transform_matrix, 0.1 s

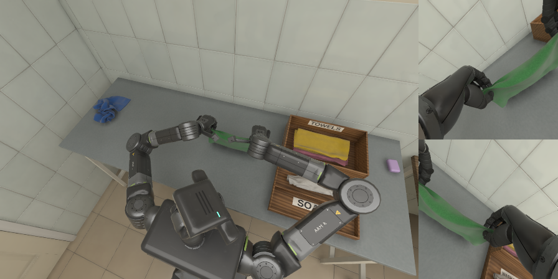R 488 -79 222, 16 4 -99, 98 9 16, 3, tips 16 41 122, 21 60 125, 4 59 125, -12 55 122, -28 57 109. L 486 129 208, 17 -4 -98, -98 9 -17, 7, tips 16 -41 121, 21 -62 125, 4 -64 125, -12 -59 121, -28 -61 109. Base. Camera -18 -115 1010, 48 25 -84, 35 -93 -7
right matrix: -0.094 0.983 0.160 0.488 0.995 0.089 0.038 -0.079 0.023 0.163 -0.986 0.222; gripper: 0.003; thumb: 0.016 0.041 0.122; index: 0.021 0.060 0.125; middle: 0.004 0.059 0.125; ring: -0.012 0.055 0.122; little: -0.028 0.057 0.109
left matrix: -0.092 -0.981 0.169 0.486 -0.995 0.086 -0.042 0.129 0.027 -0.172 -0.985 0.208; gripper: 0.007; thumb: 0.016 -0.041 0.121; index: 0.021 -0.062 0.125; middle: 0.004 -0.064 0.125; ring: -0.012 -0.059 0.121; little: -0.028 -0.061 0.109
base: 0.000 0.000 0.000

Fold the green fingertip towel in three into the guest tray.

right matrix: -0.093 0.979 0.181 0.505 0.995 0.087 0.041 -0.081 0.024 0.184 -0.983 0.242; gripper: 0.000; thumb: 0.017 0.051 0.118; index: 0.021 0.052 0.122; middle: 0.004 0.056 0.123; little: -0.027 0.057 0.109
left matrix: -0.092 -0.978 0.188 0.504 -0.995 0.086 -0.040 0.126 0.023 -0.190 -0.981 0.227; gripper: 0.000; thumb: 0.016 -0.048 0.119; index: 0.021 -0.056 0.123; middle: 0.004 -0.061 0.123
